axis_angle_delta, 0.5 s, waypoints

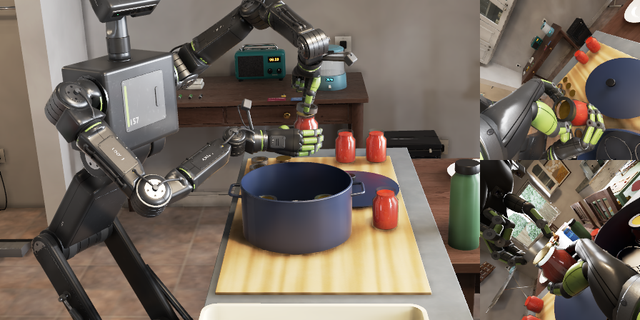R 470 267 1024, 15 98 -8, 99 -15 0, 52, tips 16 11 124, 20 77 125, 4 78 125, -13 80 121, -28 82 109. L 471 253 1102, -20 -5 -98, 47 -88 -5, 51, tips 15 -13 124, 24 -80 125, 6 -79 125, -10 -43 56, -22 -42 51. Base. Camera 1488 -1437 1634, -56 76 -33, 81 58 -5

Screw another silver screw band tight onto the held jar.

right position: -0.1 0.0 0.1; rotation: -0.96 -0.15 0.23 0.1; gripper: 3.7; thumb: 0.2 3.8 -0.8; index: 0.1 -1.9 -0.3; middle: 0.0 -1.1 -0.3; ring: 0.0 -0.6 -0.1; little: 0.1 -0.2 0.0
left position: -0.5 -0.2 -0.8; rotation: 0.46 -0.88 -0.12 3.3; gripper: 3.6; thumb: 0.2 -2.4 -0.4; index: -0.1 1.2 -0.2; middle: 0.0 1.0 -0.2; ring: 0.0 0.0 0.0; little: 0.1 0.1 0.0
base: 0.0 0.0 0.0
